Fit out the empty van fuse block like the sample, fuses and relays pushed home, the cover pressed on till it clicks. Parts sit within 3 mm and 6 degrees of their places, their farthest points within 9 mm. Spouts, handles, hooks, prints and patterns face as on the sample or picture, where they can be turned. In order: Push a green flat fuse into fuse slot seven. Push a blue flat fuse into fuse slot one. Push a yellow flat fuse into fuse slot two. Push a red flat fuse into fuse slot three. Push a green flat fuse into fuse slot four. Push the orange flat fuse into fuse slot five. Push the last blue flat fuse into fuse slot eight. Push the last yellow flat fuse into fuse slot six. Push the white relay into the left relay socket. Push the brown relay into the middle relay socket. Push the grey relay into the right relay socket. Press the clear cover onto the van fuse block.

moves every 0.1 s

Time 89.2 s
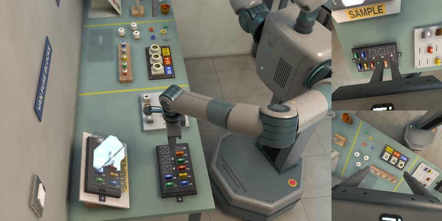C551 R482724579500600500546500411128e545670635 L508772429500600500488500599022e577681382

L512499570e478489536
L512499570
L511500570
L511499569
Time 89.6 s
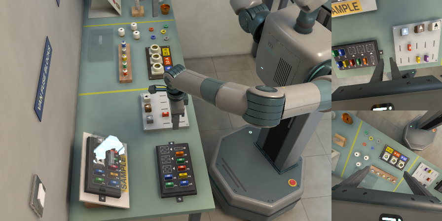C551 R482724579500600500546500411128e545670634 L511772453500600499488501599022e569677395

L511499569
L512499569
L512501568
L511509562
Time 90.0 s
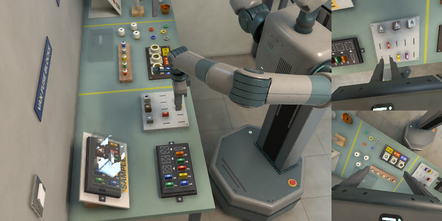C551 R482724579500600500546500411128e545670634 L514772477500600499488501599022e562675410

L509519552
L506525533
L503525515
L501518503
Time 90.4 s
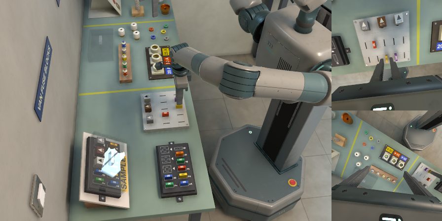C551 R482724579500600500546500411128e545670634 L516781488500600500488500599022e557679421

L502512499
hold
hold
hold
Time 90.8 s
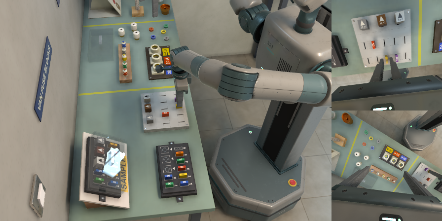C551 R482724579500600500546500411128e545670634 L516783488500600500488500599022e556681421

hold
hold
L501507500
L502514500e496507505
L502518500
